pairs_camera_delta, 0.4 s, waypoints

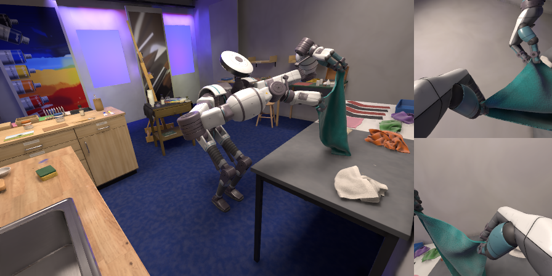R 578 -165 968, 77 29 57, 54 16 -82, 0, tips 21 45 154, 30 65 156, 4 61 155. L 706 -363 1001, 73 68 -9, 21 -9 97, 0, tips 21 -48 154, 25 -66 155, 6 -62 155. Base. Camera 1407, -8 -91 -41

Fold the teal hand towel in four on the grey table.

R: position x=-23 y=-35 z=-16 rotation rx=-6.5 ry=+1.2 rz=+5.8 thumb thumb_x=+4 thumb_y=+34 thumb_z=-14 index index_x=-1 index_y=-23 index_z=-10 middle middle_x=+3 middle_y=-10 middle_z=-5 | L: position x=-4 y=-4 z=+16 rotation rx=-3.3 ry=-12.0 rz=+4.6 grip=+1 thumb thumb_x=+4 thumb_y=-35 thumb_z=-15 index index_x=+4 index_y=+22 index_z=-10 middle middle_x=+1 middle_y=+11 middle_z=-6
